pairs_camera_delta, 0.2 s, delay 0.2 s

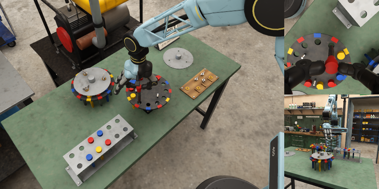R -15 -31 1003, 0 60 80, -100 -7 5, 20, tips 0 -23 157, 30 98 175, 0 20 159, -30 105 172. Base. Camera 1036, 0 -59 -80

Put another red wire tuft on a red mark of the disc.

position x=+1 y=+49 z=+65 rotation rx=+0.1 ry=-0.1 rz=+0.0 grip=-15 thumb thumb_x=+0 thumb_y=+7 thumb_z=-3 index index_x=+0 index_y=+0 index_z=+0 middle middle_x=+0 middle_y=-12 middle_z=-6 ring ring_x=+0 ring_y=+2 ring_z=-2 | base forward=+0 left=+0 turn_left=+0.0
